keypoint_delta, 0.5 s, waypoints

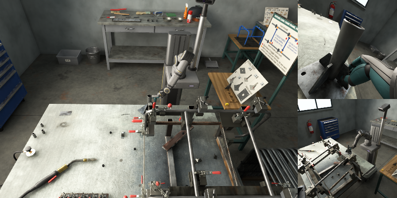R 64 1138 1240, -17 94 -28, -83 2 56, 0, tips 13 32 104, 17 45 104, 3 43 102. Base. Camera 1198, 2 66 76, 100 -3 0

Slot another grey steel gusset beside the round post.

R500509500501500500501500500t499517493i500492496m501493496 B500500500
